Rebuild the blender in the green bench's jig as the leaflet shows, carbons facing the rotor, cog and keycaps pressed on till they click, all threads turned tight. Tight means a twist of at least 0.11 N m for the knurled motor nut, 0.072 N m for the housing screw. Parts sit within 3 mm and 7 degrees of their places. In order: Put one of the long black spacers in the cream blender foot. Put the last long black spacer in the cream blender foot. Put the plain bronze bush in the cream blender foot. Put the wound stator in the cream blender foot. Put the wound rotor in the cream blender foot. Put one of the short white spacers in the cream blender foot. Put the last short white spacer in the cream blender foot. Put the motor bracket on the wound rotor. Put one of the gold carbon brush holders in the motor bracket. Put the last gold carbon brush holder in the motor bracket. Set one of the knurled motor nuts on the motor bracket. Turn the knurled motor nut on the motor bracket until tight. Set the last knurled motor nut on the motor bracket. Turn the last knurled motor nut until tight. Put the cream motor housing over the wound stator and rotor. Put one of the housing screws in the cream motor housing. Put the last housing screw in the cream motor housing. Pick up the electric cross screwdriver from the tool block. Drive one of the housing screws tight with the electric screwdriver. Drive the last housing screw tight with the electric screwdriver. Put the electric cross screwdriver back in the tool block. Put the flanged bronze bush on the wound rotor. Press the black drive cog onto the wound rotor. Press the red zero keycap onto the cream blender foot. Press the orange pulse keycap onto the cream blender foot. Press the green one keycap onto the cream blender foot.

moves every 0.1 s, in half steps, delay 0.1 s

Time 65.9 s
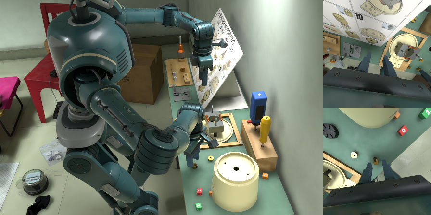C539 R508723454500600500445500416029e484640388 L523695538500600499514499401033e491656607

L478492610502494501500e437478584
L479492611502494501500
L479490611500494500500
L479490609501494503500
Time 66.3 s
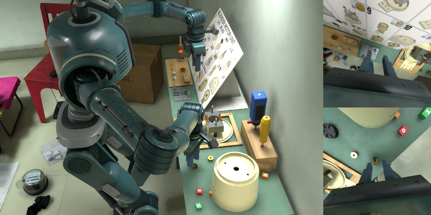C539 R508723454500600500445500416029e484640388 L519694561500600499519499402033e476652625

L479492609501492503500
L479492609502494501500
L478492610502494501500
L478492610502494501500
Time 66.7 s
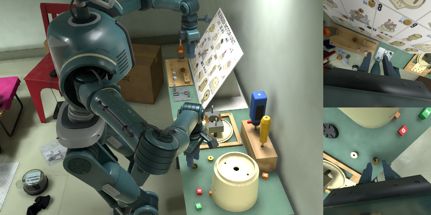C539 R508723454500600500445500416029e484640388 L515692580500600499523499403033e463649634

L479490609502494501500
L479490609500494500500
L480492607500494500500
L478494606502494501500
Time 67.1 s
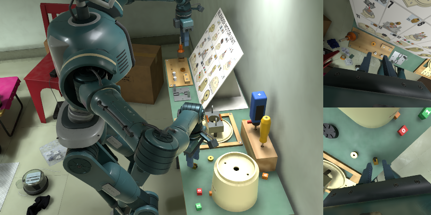C539 R508723454500600500445500416029e484640388 L509690606500600499527499404033e442641641

L482500594502494501500
L486506574502494501500
L490510553
L492512536
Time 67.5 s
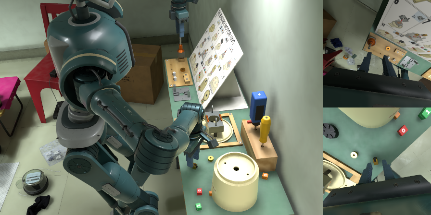C539 R508723454500600500445500416029e484640388 L506690623500600499531500405033e434638642

L495510522
L498506512
L499502506500498500500
hold
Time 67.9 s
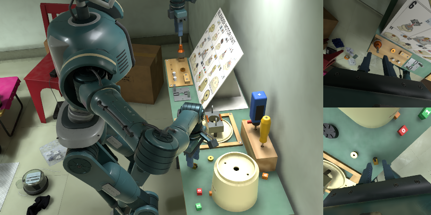C539 R508723454500600500445500416029e484640388 L505692628500600500531500405033e432637643

hold
L500500500
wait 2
L504512500
L508526498
L508544498
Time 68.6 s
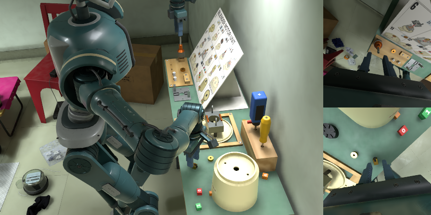C539 R508723454500600500445500416029e484640388 L505692629500600500532500405033e432638643

L505556498
L503562499501502498500
L500558500
L498546499
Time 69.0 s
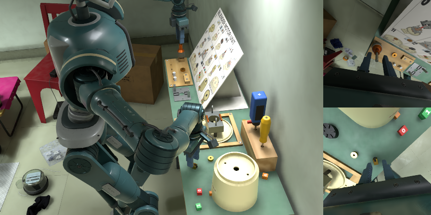C539 R508723454500600500445500416029e484640388 L506703628500600500532500405033e434640642

L500530500
L500518500
L500510500
hold
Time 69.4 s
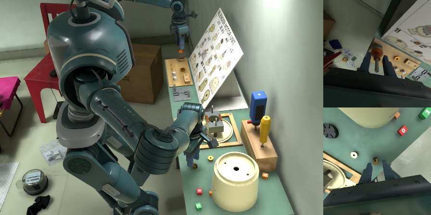C539 R508723454500600500445500416029e484640388 L506710628500600500532500405033e434641642

L500502500
L500500500500500500467
hold
hold
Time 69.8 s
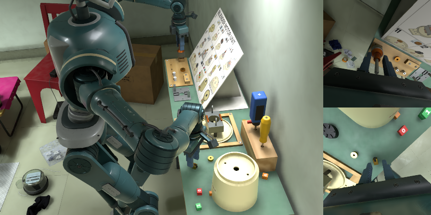C539 R508723454500600500445500416029e484640388 L506711628500600500532500405030e434641642

hold
hold
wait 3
L500492500
L500482500
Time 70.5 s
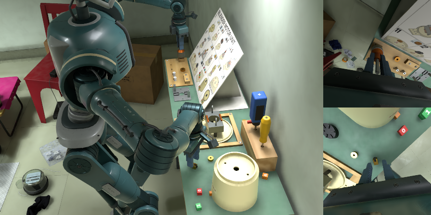C539 R508723454500600500445500416029e484640388 L506711628500600500532500405017e434641642

L501470498
L502462496
L504450488
L507444474
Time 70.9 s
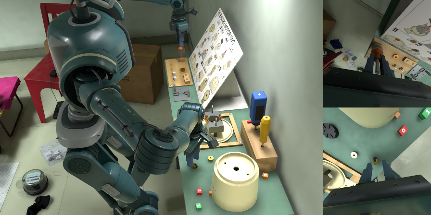C539 R508723454500600500445500416029e484640388 L506705628500600500531500405017e434640642

L510454447
L515468420e535506498
L518478401e551512493
L523480392e566522487
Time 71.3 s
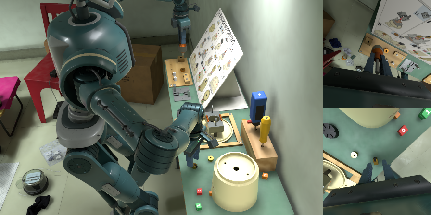C539 R508723454500600500445500416029e484640388 L509696613500600500531500405017e441641642

L522484387498498499500e573526482
L522484387
L522482387
L522482387
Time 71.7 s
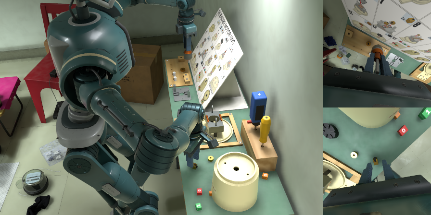C539 R508723454500600500445500416029e484640388 L513694592500600500532500405017e452645639

L522482387
L522482387
L522482387
L522482387e584496436
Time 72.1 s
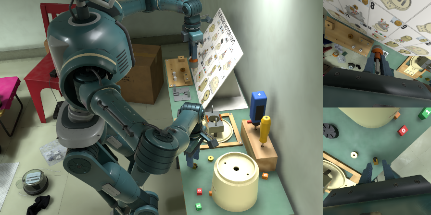C539 R508723454500600500445500416029e484640388 L518690568500600500532500405017e472650629

L521482389498500499500e579478431
L521482389e574478424
L520482386e572470416
L521482389e564468414
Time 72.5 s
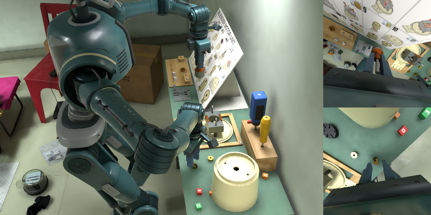C539 R508723454500600500445500416029e484640388 L522687545500600500532500405017e489648613

L520482390e556476407
L521482389e548488401
L521482389e541486397
L520484390e532488397
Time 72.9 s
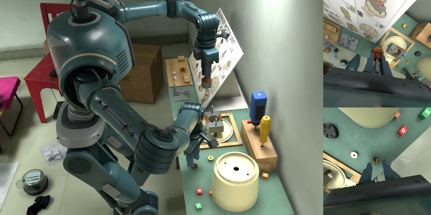C539 R508723454500600500445500416029e484640388 L527684522500600500532500405017e501643594

L517494405e522492407
L514508422e513498425
L511528445e506510446
L506542463e501518469
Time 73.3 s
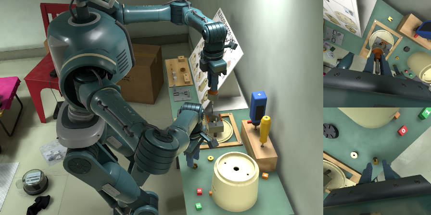C539 R508723454500600500445500416029e484640388 L530684503500600500532500405017e507641574

L503542477
L502526488
L501516494
L502508496
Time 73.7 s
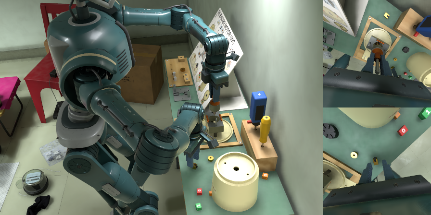C539 R508723454500600500445500416029e484640388 L531692498500600500532500405017e507645569

L501502498
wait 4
L500498500
hold
hold
L498508499
L498518499
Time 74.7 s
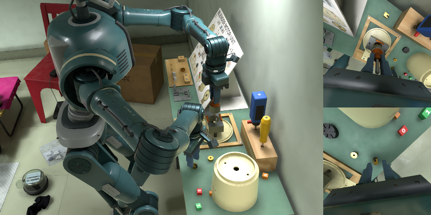C539 R508723454500600500445500416029e484640388 L532693498500600500532500405017e507646568

L498528499
L498530499
L498526499
L500518500
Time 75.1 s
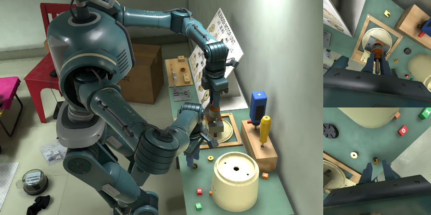C539 R508723454500600500445500416029e484640388 L531698498500600500532500405017e506649568

L500512500
L500506500
hold
hold
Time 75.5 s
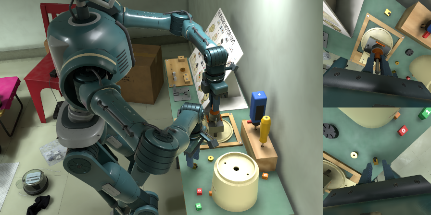C539 R508723454500600500445500416029e484640388 L531702498500600500532500405017e506650568

hold
L497498501
hold
L499500502
L500502500
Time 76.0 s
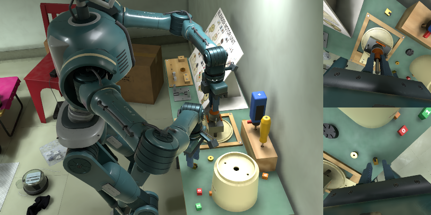C539 R508723454500600500445500416029e484640388 L531702498500600500532500405017e506651568

L500504500
hold
L500502500
L500502500
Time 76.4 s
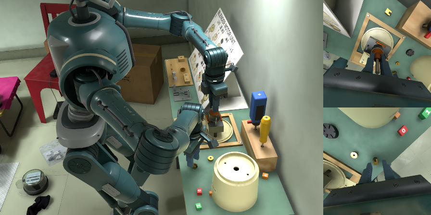C539 R508723454500600500445500416029e484640388 L531703498500600500532500405017e506651568

L500504500
L498506499
L498508499
L500508500
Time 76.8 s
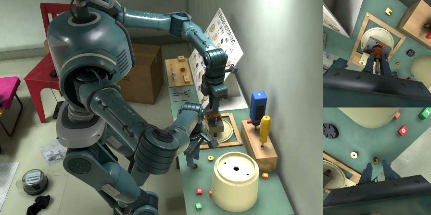C539 R508723454500600500445500416029e484640388 L531704498500600500532500405017e506652568

L502506501
L499504502
L499502502
hold
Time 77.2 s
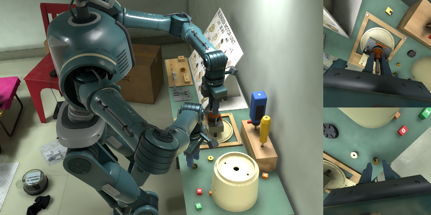C539 R508723454500600500445500416029e484640388 L531706498500600500532500405017e505653568

L498500499
L499500497
L501500498
L503500499
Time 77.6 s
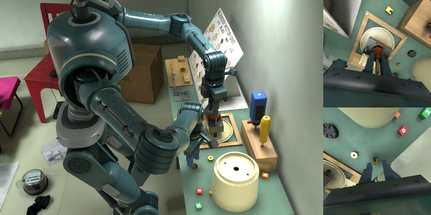C539 R508723454500600500445500416029e484640388 L531706498500600500532500405017e505653568

L502500501
L501500503
L499500502
hold
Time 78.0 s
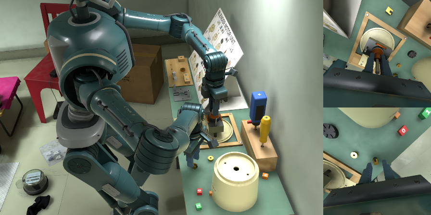C539 R508723454500600500445500416029e484640388 L531707498500600500532500405017e505653568

L498500499
hold
hold
hold
L500506500
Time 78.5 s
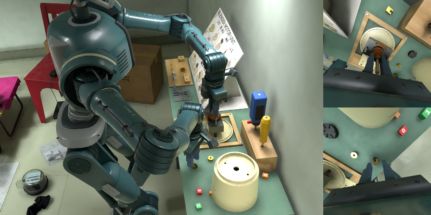C539 R508723454500600500445500416029e484640388 L531707498500600500532500405017e505653568

L500512500
L500514500
L500508500
L500504500
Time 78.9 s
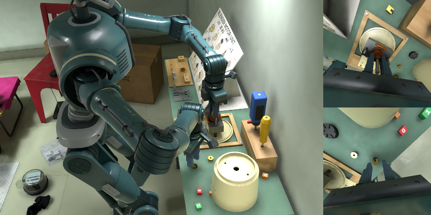C539 R508723454500600500445500416029e484640388 L531710498500600500532500405017e505655568

hold
hold
L500500500500500500510
L500500500500500500507
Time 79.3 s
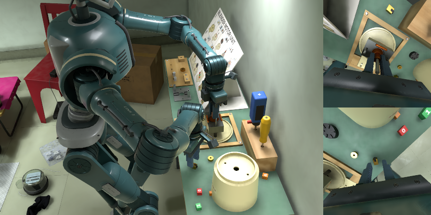C539 R508723454500600500445500416029e484640388 L531710498500600500532500405018e505655568

hold
hold
L499498502
L499486502
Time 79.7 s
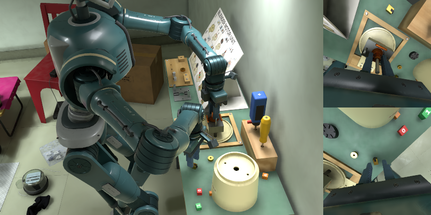C539 R508723454500600500445500416029e484640388 L531710498500600500532500405024e505655568

L500472500
L500448500e508468498
L500430500e509458500
L500420504500496500500
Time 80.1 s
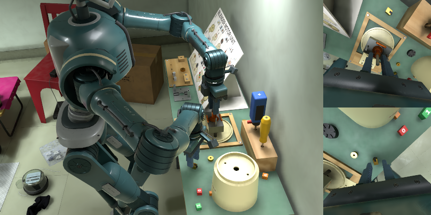C539 R508723454500600500445500416029e484640388 L531702498500600500532500405024e506652568

L496428512499492502505
L490452527499484502500
L483480545502474501500
L474506566502460501500
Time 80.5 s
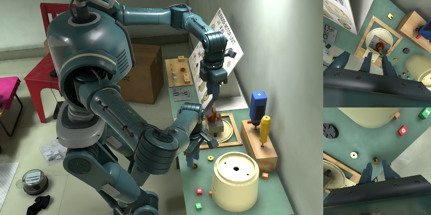C539 R508723454500600500445500416029e484640388 L529690503499600500543500410029e506645574

L467522584500450500500
L464534594500444500500e472526596
L461538599500442500500e463522600
L461540599500440500500e455522598
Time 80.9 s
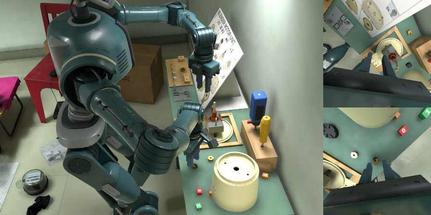C539 R508723454500600500445500416029e484640388 L522695519500600500570500429029e503649588

L460540601500440500500
L460540601501440503500
L460540601501440503500
L461540599500440500500
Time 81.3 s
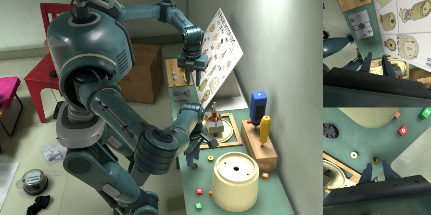C539 R508723454500600500445500416029e484640388 L513704543499600500595500470029e487655613

L461538599500440500500
L460538601502440501500e409496578
L460540601502440501500e406488570
L461538599500442500500e402484561
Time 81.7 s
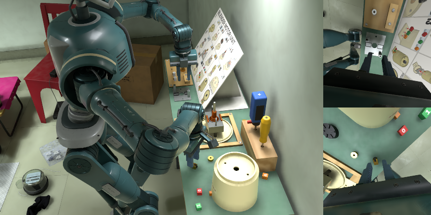C539 R508723454500600500445500416029e484640388 L506711561500600500600500508029e473656626

L464536594500444500500e405482551
L470530577502454501500e423480538
L476524558502466501500e440494523
L483516541500476500500e449514511
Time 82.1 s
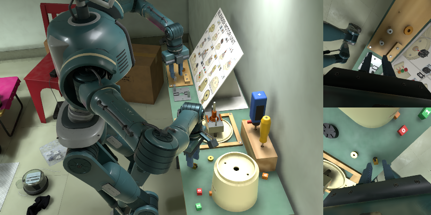C539 R508723454500600500445500416029e484640388 L499718579500600500590500544029e455652637

L486512531500482500500e454528505
L491510522500488500500e469526499
L495506513500492500500e479516500
L498502508e489508499
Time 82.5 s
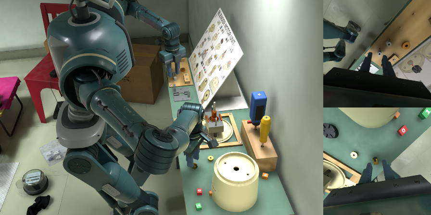C539 R508723454500600500445500416029e484640388 L496721585500600500584500554029e445656638

L498500504502498501500
L500500500
hold
hold
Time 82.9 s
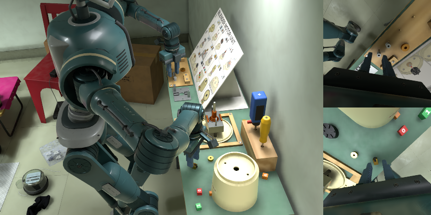C539 R508723454500600500445500416029e484640388 L496721585499600500583500555029e444657638

L502502501
L504512500498500499500
L509524500
L508530502
L504528500
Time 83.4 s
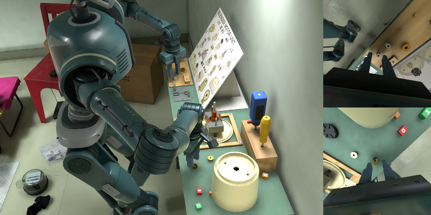C539 R508723454500600500445500416029e484640388 L497723586500600500583500555029e444658638

L500520500
L500512500
hold
L500502500
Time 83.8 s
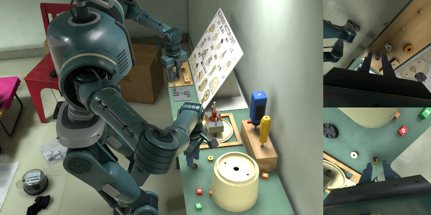C539 R508723454500600500445500416029e484640388 L497727586500600500583500555029e444660637

L500500500501500498471
hold
hold
hold
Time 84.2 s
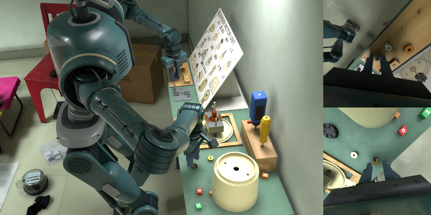C539 R508723454500600500445500416029e484640388 L497728586500600500583500555012e444660637

hold
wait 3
L501490498
L502478496500502500500
L504462488500504500500
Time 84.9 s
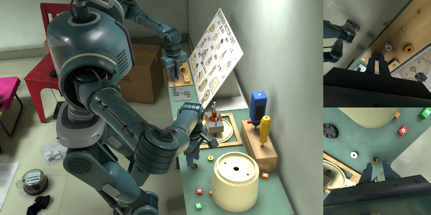C539 R508723454500600500445500416029e484640388 L498727586500600500583500555011e444660637

L508452477500508500500
L519452451499514502500
L529454425499522502500
L534460405500528500500
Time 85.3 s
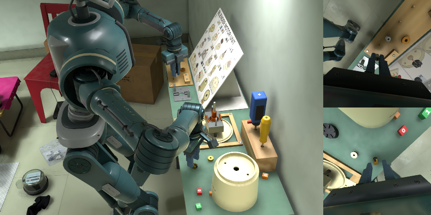C539 R508723454500600500445500416029e484640388 L499718580500600500586500550011e449661636

L536462397500532500500e602536436
L537462395500532500500e604524428
L537462395500532500500
L536462397500532500500
